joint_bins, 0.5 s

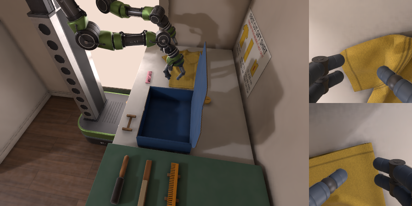R joints -15 9 82 -17 -54 -154, 576 -118 62, 0 0 -100, -99 11 0, 32, tips 0 -25 145, 12 24 147, -12 24 147. L joints -14 -3 97 -19 -59 -149, 502 147 65, -1 0 -100, 98 21 -1, 41, tips 0 30 146, 12 -28 147, -12 -28 146. Torso joints 740. Base. Camera 625 -883 730, -14 63 -76, 98 19 -2

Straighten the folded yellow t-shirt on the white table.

128 131 105 123 147 136 62 128 128 128 128 126 127 128 126 127 127 130 106 122 147 138 84 128 128 128 128 128 128 128 128 128 128 128 128 128
